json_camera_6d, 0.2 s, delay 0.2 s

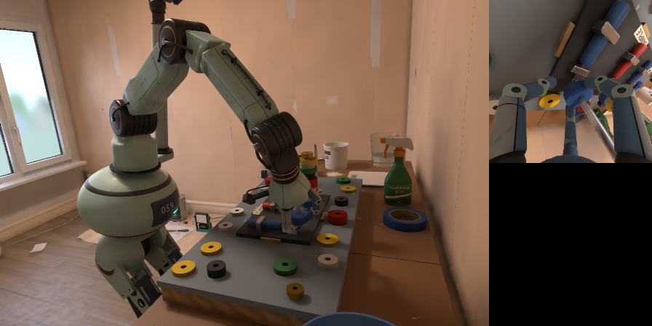R 122 134 763, 25 74 63, 31 -68 67, 51, tips 0 -34 147, 28 17 146, -30 17 147. Base. Camera 1196, -8 -96 -25
{"arm": {"position": [0.122, 0.134, 0.763], "rotation": [-0.918, -0.030, 0.394, 0.309, -0.676, 0.669], "gripper": 0.051, "thumb": [0.000, -0.034, 0.147], "index": [0.028, 0.017, 0.146], "middle": [-0.030, 0.017, 0.147]}, "base": [0.000, 0.000, 0.000]}

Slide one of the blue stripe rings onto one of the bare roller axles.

{"arm": {"position": [0.122, 0.139, 0.765], "rotation": [-0.919, -0.029, 0.393, 0.309, -0.675, 0.670], "gripper": 0.066, "thumb": [0.000, -0.042, 0.147], "index": [0.035, 0.022, 0.146], "middle": [-0.032, 0.022, 0.145]}, "base": [0.000, 0.000, 0.000]}
